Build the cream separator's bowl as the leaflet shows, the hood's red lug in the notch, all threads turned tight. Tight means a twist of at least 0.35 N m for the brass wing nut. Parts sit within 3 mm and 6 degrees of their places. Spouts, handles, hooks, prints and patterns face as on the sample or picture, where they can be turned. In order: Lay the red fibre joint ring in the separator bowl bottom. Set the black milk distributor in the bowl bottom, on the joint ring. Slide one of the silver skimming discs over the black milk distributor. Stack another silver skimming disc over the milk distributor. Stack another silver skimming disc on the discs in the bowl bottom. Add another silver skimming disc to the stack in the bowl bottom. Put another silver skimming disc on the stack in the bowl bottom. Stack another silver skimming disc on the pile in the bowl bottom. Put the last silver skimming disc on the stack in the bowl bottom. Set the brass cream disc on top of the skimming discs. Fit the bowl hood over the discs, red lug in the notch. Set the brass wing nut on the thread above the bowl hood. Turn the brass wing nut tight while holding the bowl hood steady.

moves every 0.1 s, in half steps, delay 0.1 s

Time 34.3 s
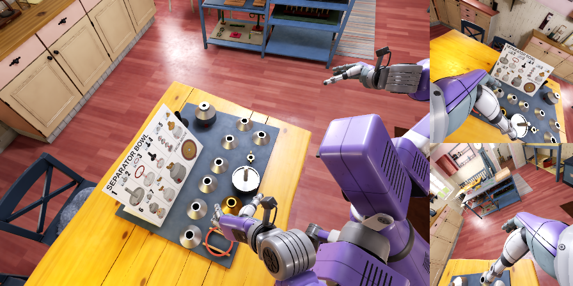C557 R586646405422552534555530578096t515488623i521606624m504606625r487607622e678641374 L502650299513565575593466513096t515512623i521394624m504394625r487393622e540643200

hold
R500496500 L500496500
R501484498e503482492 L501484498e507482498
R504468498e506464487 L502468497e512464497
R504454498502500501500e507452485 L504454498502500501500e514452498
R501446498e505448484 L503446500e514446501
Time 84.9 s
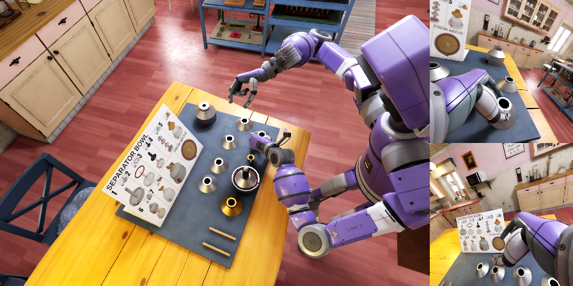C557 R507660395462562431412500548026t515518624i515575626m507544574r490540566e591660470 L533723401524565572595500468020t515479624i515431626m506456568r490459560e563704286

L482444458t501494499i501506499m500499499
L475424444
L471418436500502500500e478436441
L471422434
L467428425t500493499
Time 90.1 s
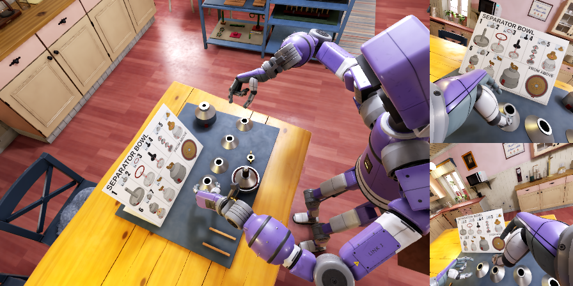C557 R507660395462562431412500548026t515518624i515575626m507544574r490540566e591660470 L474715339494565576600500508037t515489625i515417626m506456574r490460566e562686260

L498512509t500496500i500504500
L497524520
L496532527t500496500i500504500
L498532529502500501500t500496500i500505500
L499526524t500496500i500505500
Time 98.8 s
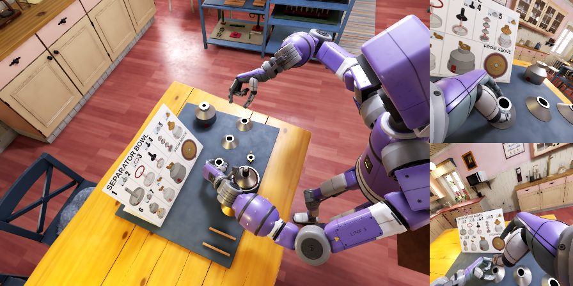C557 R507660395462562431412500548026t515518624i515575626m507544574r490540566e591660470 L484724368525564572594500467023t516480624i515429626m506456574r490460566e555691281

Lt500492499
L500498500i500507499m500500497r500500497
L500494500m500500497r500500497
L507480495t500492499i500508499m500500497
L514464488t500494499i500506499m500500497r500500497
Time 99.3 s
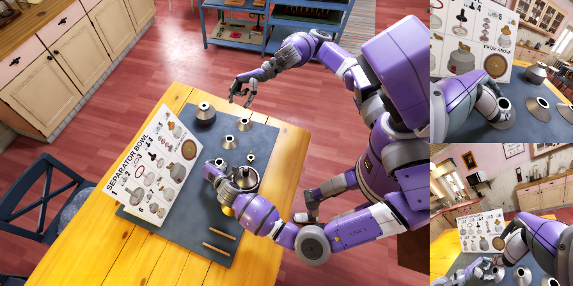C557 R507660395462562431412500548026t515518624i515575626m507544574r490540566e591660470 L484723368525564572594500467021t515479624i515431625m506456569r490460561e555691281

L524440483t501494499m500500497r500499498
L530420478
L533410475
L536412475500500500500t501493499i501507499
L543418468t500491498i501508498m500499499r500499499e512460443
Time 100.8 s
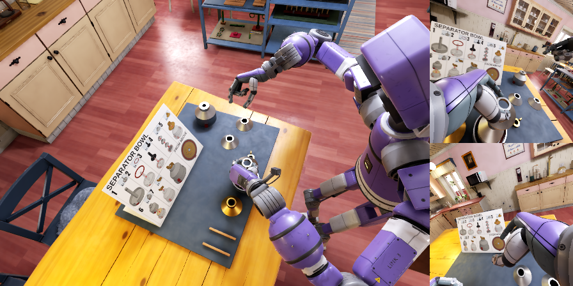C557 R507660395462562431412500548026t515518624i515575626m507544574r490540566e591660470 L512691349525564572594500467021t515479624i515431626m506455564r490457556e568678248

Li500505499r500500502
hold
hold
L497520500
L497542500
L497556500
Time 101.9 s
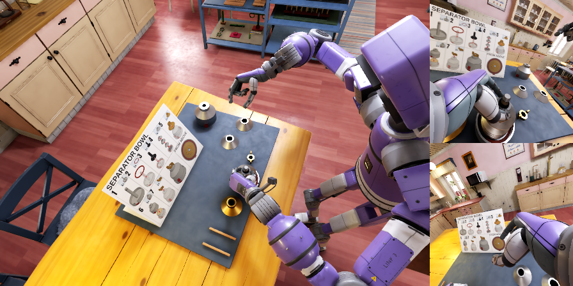C557 R507660395462562431412500548026t515518624i515575626m507544574r490540566e591660470 L511708349524564573595501467021t516479624i515431626m506456566r490458559e571685249

L502518501
hold
hold
L500500500497500500500t500496499i501504499m500500501
L500500500496500502500t500499500i500501500
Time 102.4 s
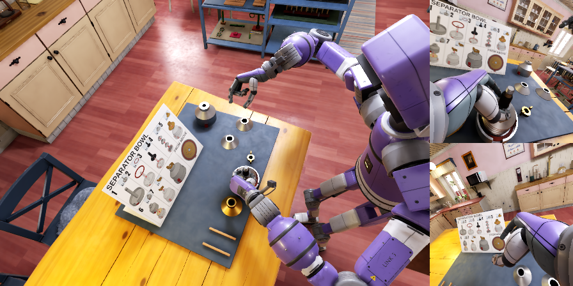C557 R507660395462562431412500548026t515518624i515575626m507544574r490540566e592660470 L511713349524564573595501467021t516479624i515431626m506456566r490458559e572686249

L500500500496500502500t500501500i500499500m500500499
L500498500496500502500t500501500i500499500m500500499
L500500500496500502500t500502500i500498500
L500496500497500500500t500503500i500497500
L499480494502496497500t500506500i500493500m500500502r500500501
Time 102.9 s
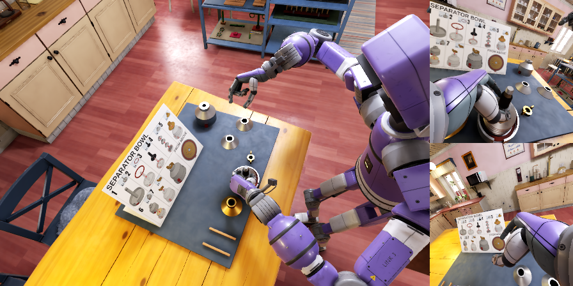C557 R507660395462562431412500548026t515518624i515575626m507544574r490540566e592660470 L511713349523567570595502467023t515481624i515429626m507456566r490458559e571686249

L496458489508490496500t500510500i500489500m500501505r500501504
L494432488507484498500t500507500m500500506r500501505
L491414495503478500500t500503500m500500506r500501505
L489418527500474500500r500501503
L485434560500472500500r500501502
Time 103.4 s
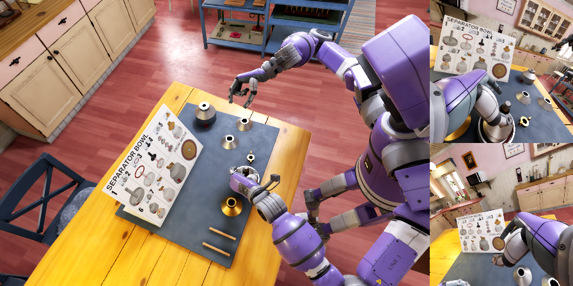C557 R507660395462562431412500548026t515518624i515575626m507544574r490540566e592660470 L509699347516564575598501479037t515490624i515418626m507456572r490459564e571681247

L484464584500472500500m500500501
L484490597500474500500e443520588
L487512600500476500500e451528597
L488532595500476500500e467536599
L488554585500476500500e484546594
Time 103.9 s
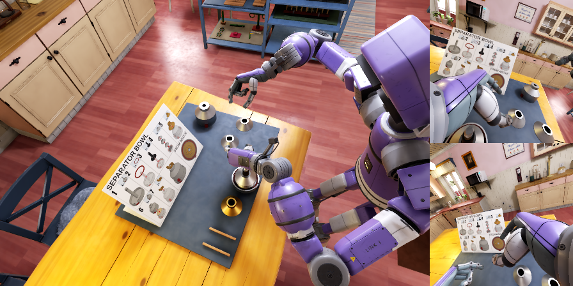C557 R507660395462562431412500548026t515518624i515575626m507544574r490540566e591660470 L504691369497565576600501503037t515489624i515417626m506456574r490460566e557685266

L488568572500476500500e498550586
L490582561501476498500e509554576
L493582548500480500500e517548562
L495570532500484500500e518540545
L497544520500490500500
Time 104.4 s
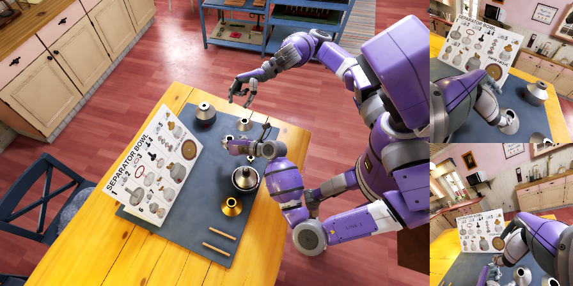C557 R507660395462562431412500548026t515518624i515575626m507544574r490540566e591660470 L501709388482564574597500524037t515489624i515417626m506456574r490460566e557697288

L500526510
hold
L500502500
hold
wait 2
L497512508500498500500t500495500i500504500
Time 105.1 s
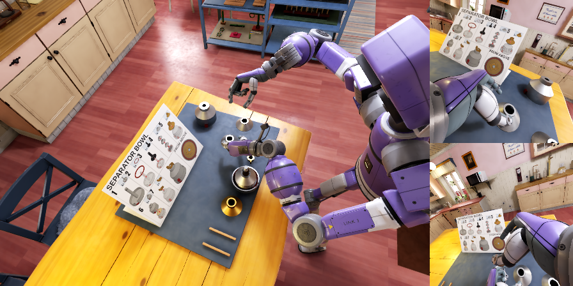C557 R507660395462562431412500548026t515518624i515575626m507544574r490540566e591660470 L500715391478564573596500528037t515489624i515417626m506456574r490460566e558700293

L493524518
L493530525i500504500
L492530527t500496500i500505500
L493528522i500505500
L495522516t500496500i500506500
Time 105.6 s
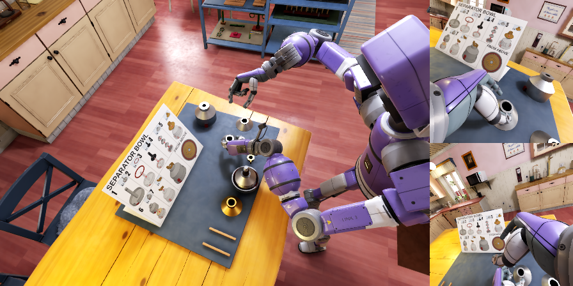C557 R507660395462562431412500548026t515518624i515575626m507544574r490540566e591660470 L498721396478564573596500529030t515484624i515422626m506456574r490460566e559703298

L498512509t500496500i500506500
L500504503t500496500i500506500
Lt500496500i500506500
Lt499499500i500503499
Lt500494499i501507498m500500498r500500498
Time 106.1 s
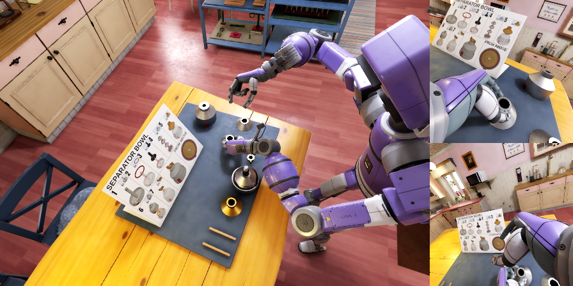C557 R507660395462562431412500548026t515518624i515575626m507544574r490540566e591660470 L498724398478564573596500529022t516480625i515429626m507456574r490460566e560703300

L500502500t500495499i501505499m500500497r500500497
Lt500493499i500506499m500500497
Lm500500497r500500497
L500500500m500500497r500500497
L500498500t500492499i501507499m500500497
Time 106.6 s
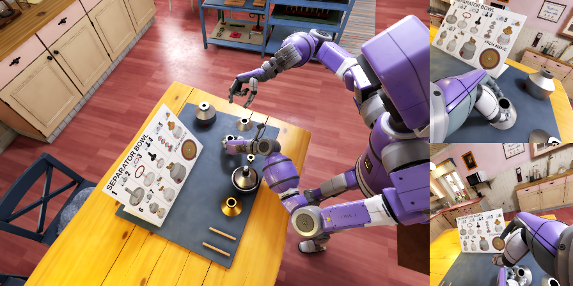C557 R507660395462562431412500548026t515518624i515575626m507544574r490540566e591660470 L498724398478564573596500529021t516479624i515431625m507456571r490460562e560703300

L502490494t500491498i501509498m500500497r500499497e493492492
L504476482m500500497e492488481
L508454468t500493499i500508499m500500497r500499498e491486467
L512432456t500494499i500506499r500499499e488480454
L515422446m500499500r500499500e487476449
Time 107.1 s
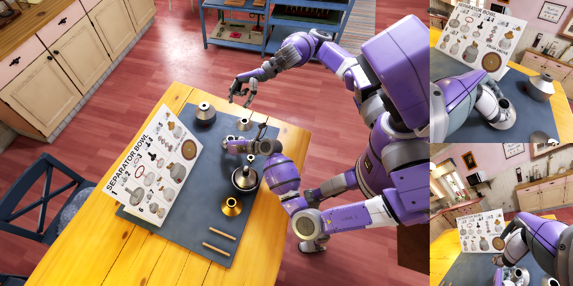C557 R507660395462562431412500548026t515518624i515575626m507544574r490540566e591660470 L499718394477564573596500529020t515479624i515431625m507456566r490459558e559701296

L517416440t501492499i501508498e488470444
L518422435t501491499i501509498m500499500e493470441
L519430428t501490499i502510498m500500499r500499499e498472435
L522440418t501488498i502511498m500500498r500499498e506474425
L525456410t501487497i502512497e516478418
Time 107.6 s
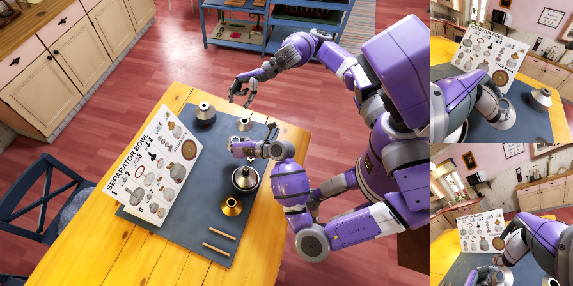C557 R507660395462562431412500548026t515518624i515575626m507544574r490540566e592660470 L504698377477564573596500529020t515479625i515432626m507455565r490458558e557694281

L526468406e530482411
L527484409m500500499r500500499e541486410
L522494421e544488422
L516502441e536492442
L509504466t501490498i501510497e524494463
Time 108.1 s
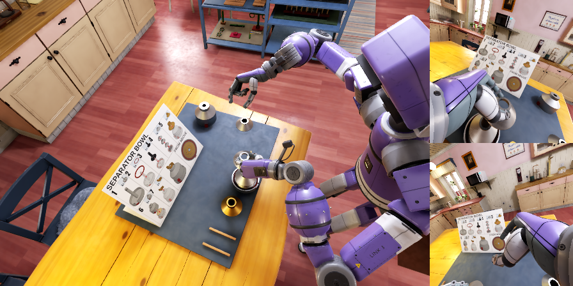C557 R507660395462562431412500548026t515518624i515575626m507544574r490540566e592660470 L511691353477564573596500529019t515478624i515431626m507455563r490457556e565690258

L504502488t501494499i501507498
Lt501495499i501506499m500500502r500501502
L500502500500500500500m500500503
Lt500494499r500501503
hold
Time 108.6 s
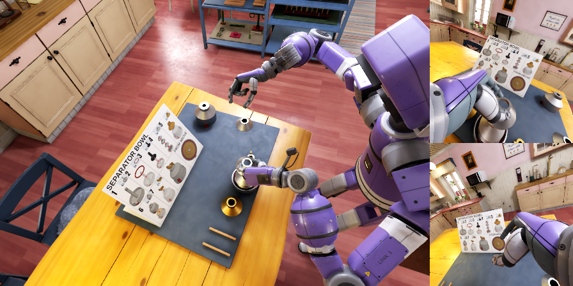C557 R507660395462562431412500548026t515518624i515575626m507544574r490540566e591660470 L512691349478564573596500529020t516479624i515431626m507455564r490458557e569689254

hold
L497518500500500503500
L494538501
L496550499
L498556499m500501501
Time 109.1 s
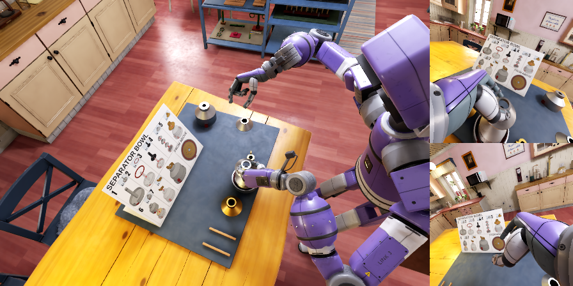C557 R507660395462562431412500548026t515518624i515575626m507544574r490540566e591660470 L512696349477564573596501529020t515478624i515431626m507455566r490458559e570691254

L500556500
L500554500e518520497
L500544500e514512496
L500528500
L500514500
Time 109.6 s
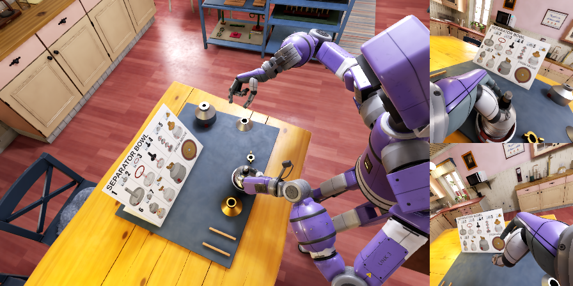C557 R507660395462562431412500548026t515518624i515575626m507544574r490540566e591660470 L512710349477564573596501529020t515479624i515431626m507456567r490458559e576697253

hold
hold
L500500500497500500500t501496499i500504499
L500500500496500499500t500499500i500502500
L500498500496500499500t500501500i500499500
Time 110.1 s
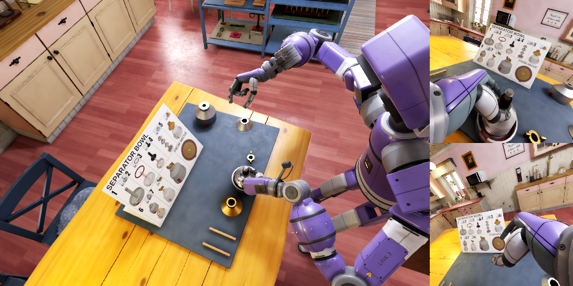C557 R507660395462562431412500548026t515518624i515575626m507544574r490540566e591660470 L512711349477565573596502529020t516479624i515431626m507456567r490458559e576698253

L500498500496500499500t500501500
L499500502496500499500t500502500i500498500
L500498500t500502500i500497500
L504482488503502500500t500505500i500493500m500500501r500500501
L509462479509506502500t500510500i500488500m500500504r500501504
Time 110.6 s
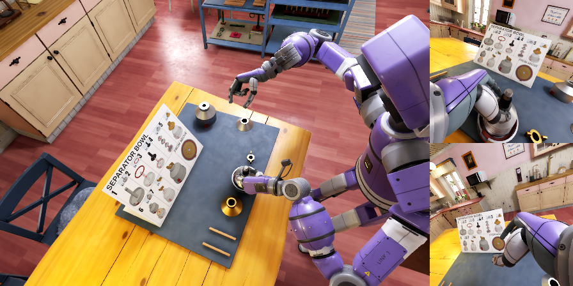C557 R507660395462562431412500548026t515518624i515575626m507544574r490540566e591660470 L512711348477567571596502529024t515481624i515428626m507456567r490458559e575697254

L512440492507514501500t500508500m500500506r500501505
L512426520503518500500t500504500r500501505
L507440559500518500500m499500504e448474533
L502464591500516500500e436492564
L497480603500514500500r500500501e438502584
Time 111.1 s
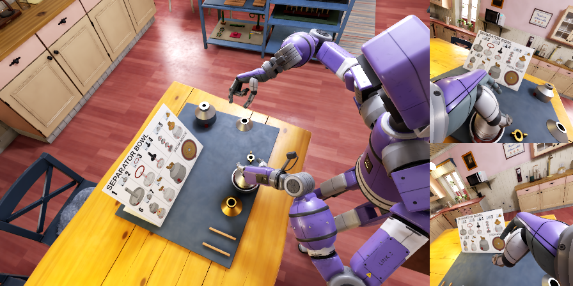C557 R507660395462562431412500548026t515518624i515575626m507544574r490540566e591660470 L514695355487564576599501516037t515489624i515417626m506457573r490459565e570690253

L498486606500512500500e445504589
L499494607500512500500e452504592
L498504606500512500500e463504591
L499516604500512500500e474506587
L502528601500514500500e484510582
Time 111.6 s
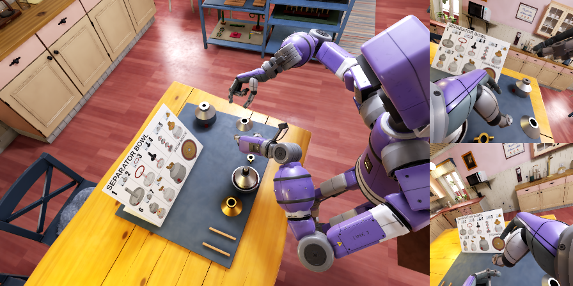C557 R507660395462562431412500548026t515518624i515575626m507544574r490540566e591660470 L514694384496564576600501504037t515489624i515417626m506457574r490459566e556691276

L501544595501514498500e491516575
L499556591501512498500e500518571
L499566578500512500500
L502568568500512500500
L501560550500508500500
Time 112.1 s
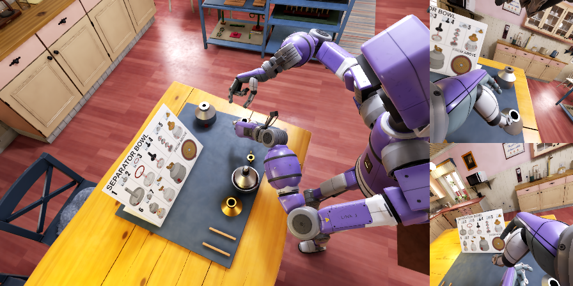C557 R507660395462562431412500548026t515518624i515575626m507544574r490540566e591660470 L514708409507565576600500491037t515489624i515417626m506457574r490459566e554694297

L501542531502504501500
L500524513
hold
L500500500500500500500
L500500500
hold
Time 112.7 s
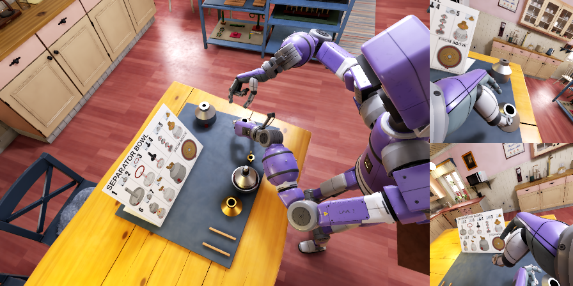C557 R507660395462562431412500548026t515518624i515575626m507544574r490540566e591660470 L515715415509564576599500488037t515489624i515417626m506457574r490459566e556698303

hold
L503512510t500495500i500503500
L502524520
L504530527i500504500e504504524
L504530527t500496500i500505500e498494522
L504528524i500505500e498494519
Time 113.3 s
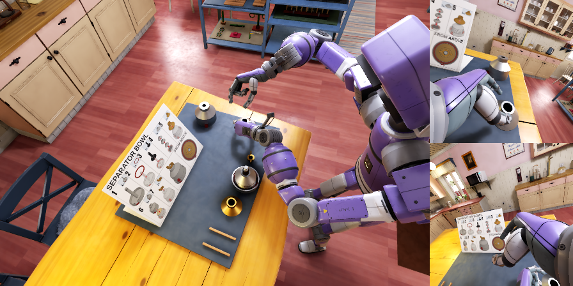C557 R507660395462562431412500548026t515518624i515575626m507544574r490540566e591660470 L515719418509564576599500488032t516485624i515420626m506457574r490459566e557699307

L502522517t500497500i500506500e500496516
L501512508t500496500i500506499
L500504503i500507499
Lt500496500i500506500
Lt500499500i500501500
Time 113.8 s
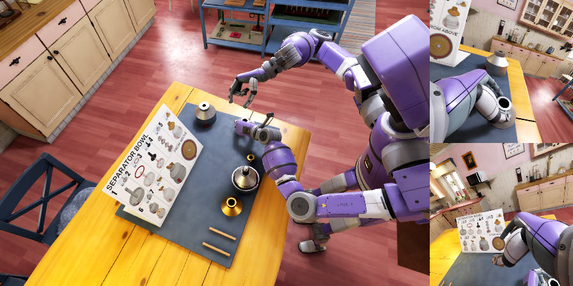C557 R507660395462562431412500548026t515518624i515575626m507544574r490540566e591660470 L516724422509564576599500488023t516480624i515427625m506457574r490459566e557698310

Lt500494499i501505499m500500498r500500498
Lm501500497r500500497
Lt500492499i500507499
L500498500i500507499m500500497r500500497
L500496500m500500497r500500497e490486497
L500496500t500492499i501508499m500500497e487480497
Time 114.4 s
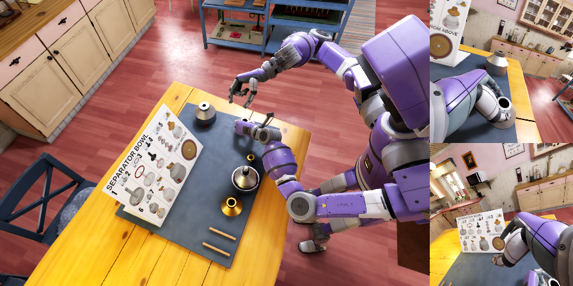C557 R507660395462562431412500548026t515518624i515575626m507544574r490540566e591660470 L516724422509564576599500488020t516479624i515429625m507457571r490459563e557698310

L498494499m500500497r500500497e488484496
L498486486t500495499i500505499m500500497r500499498
L498476470m500499498
L497454452500502500500
L496440438t500494499
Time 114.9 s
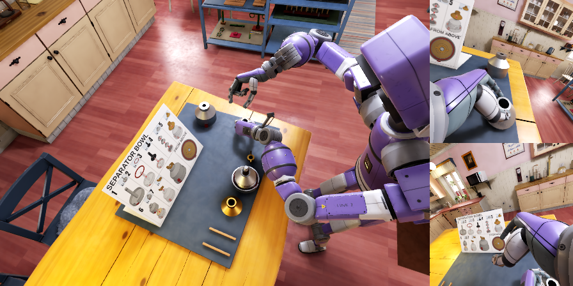C557 R507660395462562431412500548026t515518624i515575626m507544574r490540566e591660470 L515721419509564576599500488020t515478624i515430625m506456566r490459559e554694306

L493434428i501506499m500500501e482462429
L494436427t500492499i501507499e488462429
L494438424t501491498i501508498m500500499r500499499e496472428
L495444419t501490498i501509498m500500498
L494448414t501489498i501511498m500500497r500499498
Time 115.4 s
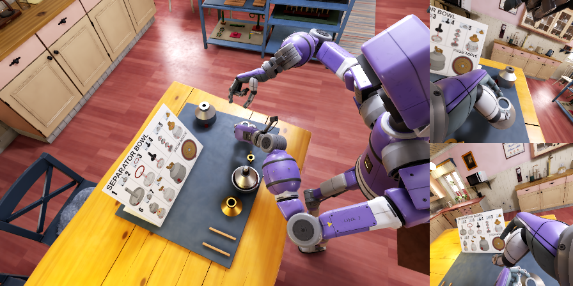C557 R507660395462562431412500548026t515518624i515575626m507544574r490540566e592660470 L514704400509564576599500487020t515478624i515430625m507456566r490458558e551686288

L493454413t501488498i502512498m500499498
L493464410e518466417
L493470405e526464413
L493478403i501512497m500500499e534468415
L492484401e542472418
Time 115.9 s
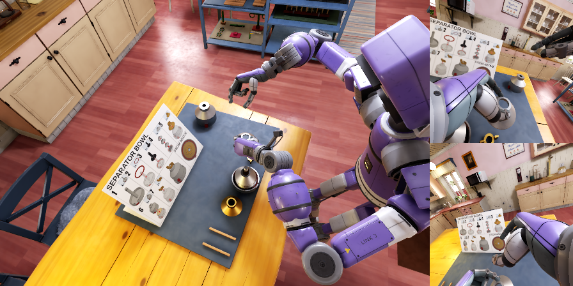C557 R507660395462562431412500548026t515518624i515575626m507544574r490540566e591660470 L513693376510564576599500487020t515478624i516431626m507455563r490457556e555678265

L493492405e547476425
L494498414t501491498i501508498r500500499
L497500433t500494499i500505499m500500501r499500500
L496502453m500501503r500501502
L497502478
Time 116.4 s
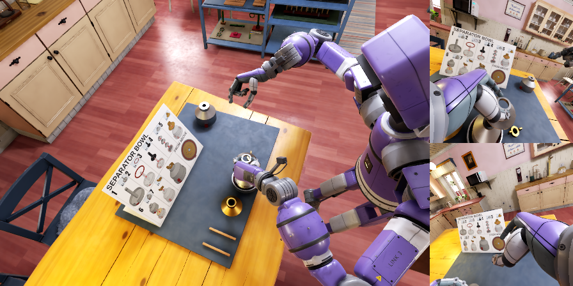C557 R507660395462562431412500548026t515518624i515575626m507544574r490540566e591660470 L512691352510564576599500487020t515478624i515430625m507455563r490457556e567672246

Lm500501503r500501502
hold
hold
hold
L500518500
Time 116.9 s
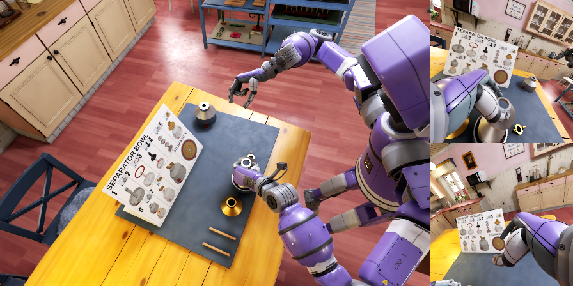C557 R507660395462562431412500548026t515518624i515575626m507544574r490540566e591660470 L511691349510564576599500487020t515478624i515430626m507456566r490458558e569671244

L502536501500500503500
L502548501
L500552500
L500552500
L500550500
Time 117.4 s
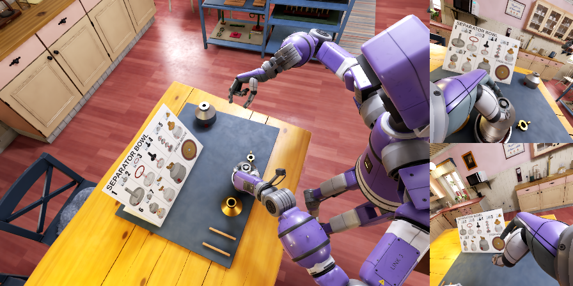C557 R507660395462562431412500548026t515518624i515575626m507544574r490540566e591660470 L511702349509564576599501487020t515478624i515430626m507456566r490458558e571676245

L500540500e504514501
L500528500e502506501
L500512500
hold
hold
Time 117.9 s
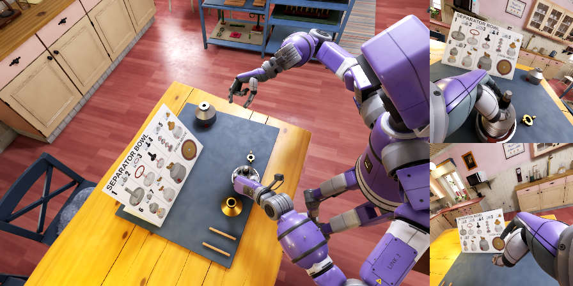C557 R507660395462562431412500548026t515518624i515575626m507544574r490540566e591660470 L511709349509564576599501487020t515478624i515430626m507456566r490458558e572680245

hold
Lt500495499i501505499r500500501
L500500500497500500500t500498500i500502500r500500501
L500500500494500501500t500501500i500499500r500500499
L499500502494500501500t500501500i500499500r500500499
L500500503494500501500t500502500i500498500
L501498498t500503500i500497500
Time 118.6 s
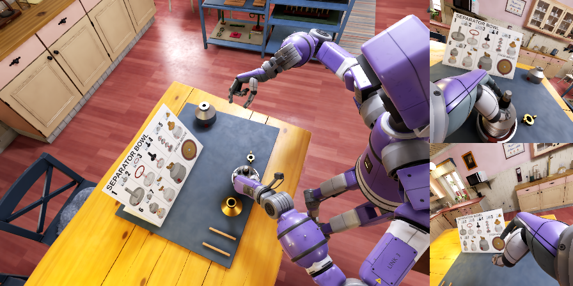C557 R507660395462562431412500548026t515518624i515575626m507544574r490540566e591660470 L511709349509566574599501487022t515479625i515429626m507456566r490458558e571680246

L498488486503494500500t500506500i500493500m500500501r500500501
L495478468510486497500t500510500i500489500m500500504r500501504
L488476444508478499500t500507500m500500506r500501505
L480484428503472500500i500495500r500501505
L474506420501470498500m500500504r500500504
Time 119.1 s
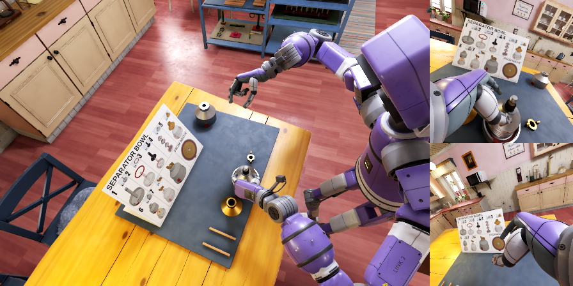C557 R507660395462562431412500548026t515518624i515575626m507544574r490540566e591660470 L510706342502564577600501497036t515488625i515418626m507456570r490459562e576679242

L469526417501470498500
L468534421500474500500e535500479
L470532428498476499500e527496483
L478526444498480499500
L484518462500486500500
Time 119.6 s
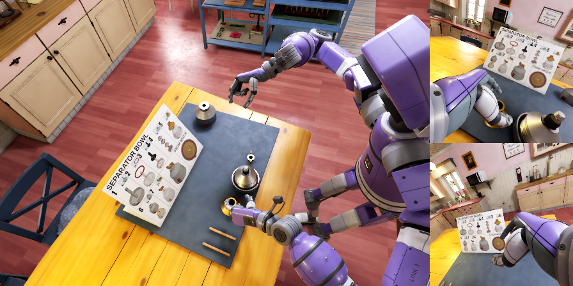C557 R507660395462562431412500548026t515518624i515575626m507544574r490540566e591660470 L502711321483564575597500523037t515489625i515417626m507456574r490459566e585678235

L491508483
L497502495500498500500
hold
hold
hold
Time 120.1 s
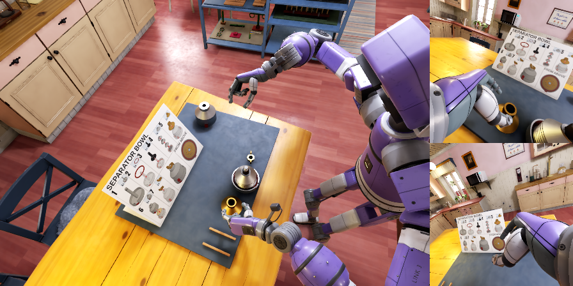C557 R507660395462562431412500548026t515518624i515575626m507544574r490540566e591660470 L499713315478564574596500529037t515489625i515417626m507456574r490459566e587679234

L498512509t500495500i500504500
L495522519
L492530527i500504500
L492530527t500496500i500505500
L494528523t500496500i500505500
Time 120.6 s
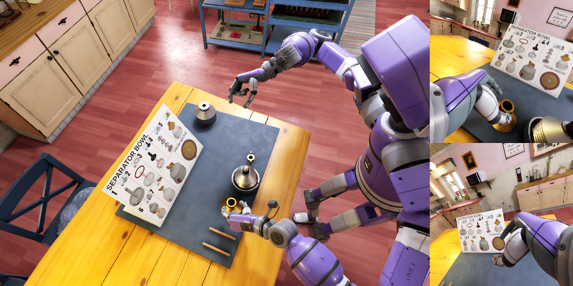C557 R507660395462562431412500548026t515518624i515575626m507544574r490540566e591660470 L498718320478564574596500529031t515485625i515421626m507456574r490459566e585683237

L496522518i500506500
L497512510t500496500i500506500
Lt500496500i500507500
L500502500t500496500i500507500
Lt499495500i500507500
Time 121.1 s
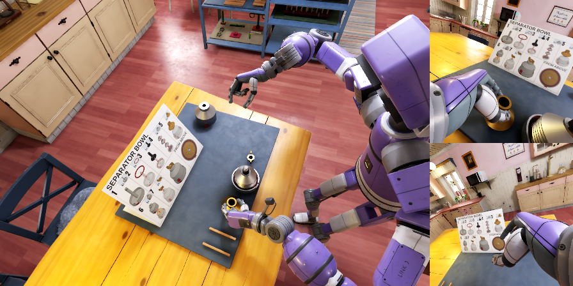C557 R507660395462562431412500548026t515518624i515575626m507544574r490540566e591660470 L497722323478564574596500529021t515479625i515430626m507456574r490459566e583687240

Lt500497499i501505499
Lt500491498i501509497m500500498r500500499
Lt501486497i502514496m500500497r500500497
Lt501484497i502515496m500500497
L500496500m500500497r500500497
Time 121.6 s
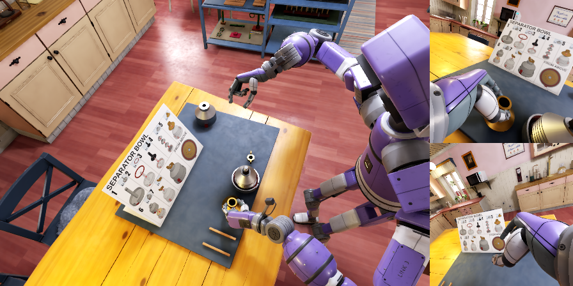C557 R507660395462562431412500548026t515518624i515575626m507544574r490540566e591660470 L497722323478564574596500529019t515478624i515433625m507456572r490459564e583687240

L503482505m500500497r500500497
L507462513m500500497
L513438523m500500497r500499497
L516420528e480474499
L518410532m500500497r500499497e475470503
